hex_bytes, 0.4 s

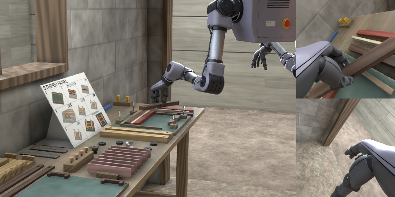R 682 360 2735, 0 100 0, -39 0 92, 96, tips 15 -12 123, 26 105 124, 5 106 125, -16 106 122, -40 102 103. L 68 512 2365, -2 100 -1, 72 1 -69, 26, tips 14 -26 125, 22 -67 126, 5 -67 125, -12 -43 56, -28 -40 51. Base. Camera 597, 0 20 98, 100 -1 0

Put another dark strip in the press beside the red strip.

8008008008008008000008008008008008008008008008008008008008008008003E5A2B84A7F67CE3B9E30800800800800800800800800800800800800800800800800800800
